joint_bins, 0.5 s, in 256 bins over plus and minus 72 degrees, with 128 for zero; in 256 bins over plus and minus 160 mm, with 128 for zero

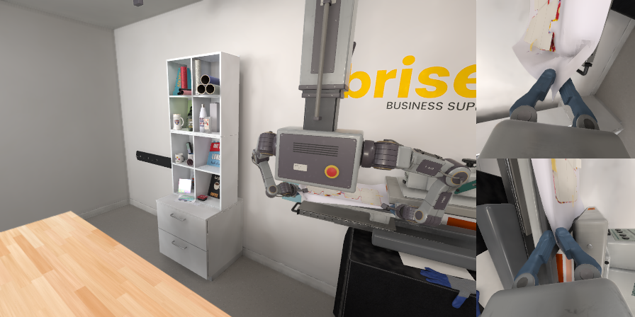R joints 75 62 25 94 -62 12 -11, 410 -323 1162, 89 32 -31, 28 15 95, 1. L joints 69 31 26 107 -84 52 -33, 399 160 1167, 92 -21 -34, -32 12 -94, 1. Torso joints 826. Base. Camera -945 -155 1671, 86 46 -22, 48 -88 1

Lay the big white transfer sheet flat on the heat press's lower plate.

124 130 128 114 125 117 138 0 88 130 178 129 127 118 84 0 128 128 128 128
